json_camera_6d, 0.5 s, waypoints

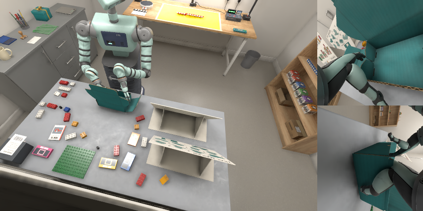R -427 -55 1117, -13 97 21, 99 13 0, 35, tips 12 15 104, 17 66 104, 4 60 103. L -260 -80 1117, -6 58 81, -47 -73 49, 81, tips 13 32 88, 18 -110 90, 4 -111 91. Base. Camera 1741, 7 -57 -82
{"right": {"position": [-0.427, -0.055, 1.117], "rotation": [0.029, -0.206, 0.978, 0.991, 0.134, -0.001], "gripper": 0.035, "thumb": [0.012, 0.015, 0.104], "index": [0.017, 0.066, 0.104], "middle": [0.004, 0.060, 0.103]}, "left": {"position": [-0.260, -0.080, 1.117], "rotation": [-0.881, 0.351, -0.317, -0.469, -0.732, 0.493], "gripper": 0.081, "thumb": [0.013, 0.032, 0.088], "index": [0.018, -0.110, 0.090], "middle": [0.004, -0.111, 0.091]}, "base": [0.000, 0.000, 0.000]}

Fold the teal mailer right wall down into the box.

{"right": {"position": [-0.428, -0.046, 1.128], "rotation": [-0.004, -0.212, 0.977, 0.987, 0.157, 0.038], "gripper": 0.021, "thumb": [0.014, 0.029, 0.102], "index": [0.018, 0.054, 0.103], "middle": [0.004, 0.059, 0.104]}, "left": {"position": [-0.260, -0.080, 1.117], "rotation": [-0.881, 0.351, -0.317, -0.469, -0.733, 0.493], "gripper": 0.081, "thumb": [0.013, 0.031, 0.088], "index": [0.018, -0.110, 0.089], "middle": [0.004, -0.111, 0.091]}, "base": [0.000, 0.000, 0.000]}
